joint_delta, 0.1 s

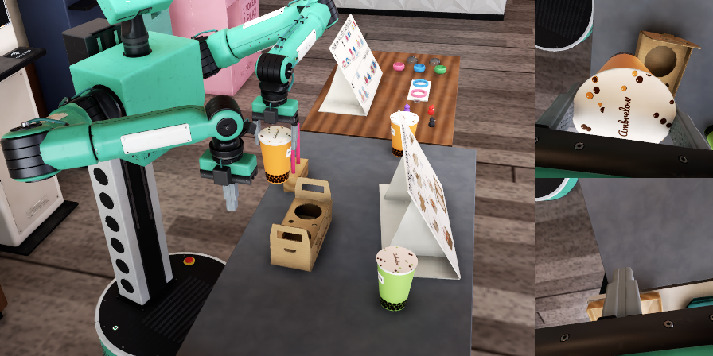R joints 120 51 -108 98 -70 93 -59, 582 -299 309, -1 0 -100, 97 25 -1, 0. L joints 115 24 -99 108 112 -84 6, 487 28 274, -1 0 -100, 97 24 -1, 89. Torso joints 603. Base. Camera 1229 -1093 1028, -48 69 -54, 84 54 -5

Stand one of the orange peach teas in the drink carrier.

R500500500501500500500500 L489501487428491487429494 B500500500
